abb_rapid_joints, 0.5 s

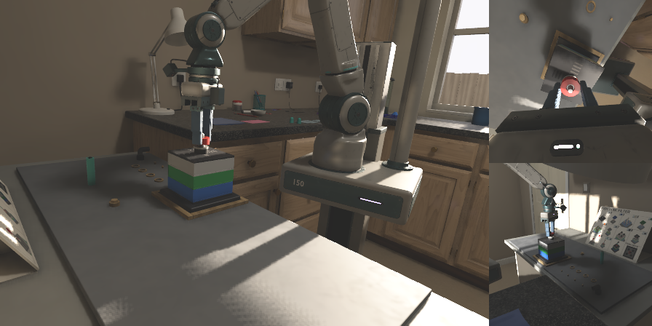R joints 35 16 9 114 -3 50 -131, 442 -201 163, 0 1 -100, -96 -27 0, 37. Torso joints 475. Camera 965 258 295, -81 -53 -26, -56 83 7
MoveAbsJ [35.3,15.8,8.5,114.1,-2.5,50.3,-131.1], vmax, fine, tool0;
g_MoveTo 37.1;
Set_torso [475.2];

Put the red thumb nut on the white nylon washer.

MoveAbsJ [32.1,15.8,4.6,114.3,-1.1,49.8,-110.6], vmax, fine, tool0;
g_MoveTo 31.1;
